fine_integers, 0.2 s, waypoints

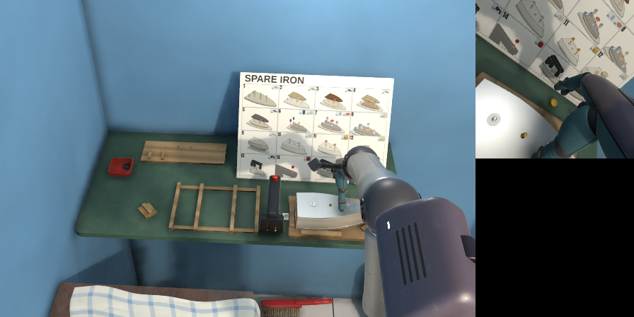R 430 -286 920, 0 0 -100, 71 -70 0, 96, tips 15 -11 123, 24 106 124, 6 107 126, -10 40 66, -21 39 60. Base. Camera -202 623 2014, 56 -48 -67, -66 -75 0
43010,-28583,92019,-28954,-12166,-21,9600,1535,-1140,12307,2356,10612,12415,596,10679,12556,-958,3986,6589,-2101,3869,6000,0,0,0

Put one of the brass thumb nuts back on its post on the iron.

42011,-30327,91469,-28958,-12179,-2,9600,1559,-1190,12284,2350,10655,12417,589,10733,12545,-964,3985,6572,-2077,3867,5997,5,3,1
